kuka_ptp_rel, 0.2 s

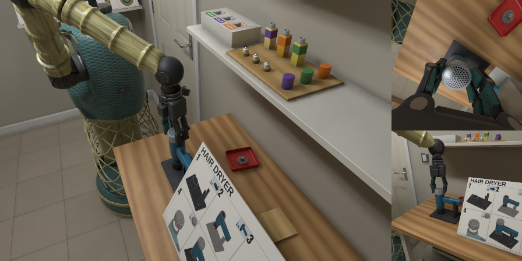R joints 147 6 31 94 -25 -61 122, 742 -14 1035, 0 0 -100, 100 8 0, 55. Torso joints 506. Camera 1395 -347 1643, -65 41 -64, 56 83 -4

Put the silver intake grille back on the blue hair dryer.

PTP_REL {A1 2.23, A2 -4.25, A3 -4.96, A4 0.02, A5 7.08, A6 1.68, A7 17.89}
GRIP(45.4)
